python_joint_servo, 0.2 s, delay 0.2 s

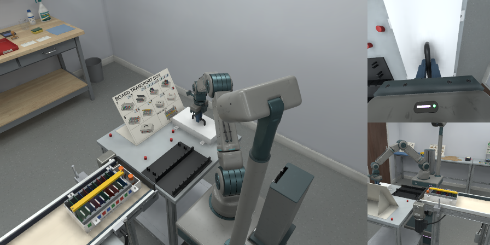R joints 40 42 2 88 -1 50 -38, 514 -356 64, 0 0 -100, 1 -100 0, 12. Torso joints 562. Base. Camera -246 622 1090, 51 -57 -65, -75 -67 -1
arm.servo_j([0.691, 0.736, 0.035, 1.530, -0.023, 0.876, -0.660])
arm.gripper.move(0.012)
torso.move(0.562)
base.move(0.000, 0.000, 0.000)

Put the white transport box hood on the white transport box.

arm.servo_j([0.679, 0.641, 0.042, 1.535, -0.026, 0.961, -0.667])
arm.gripper.move(0.000)
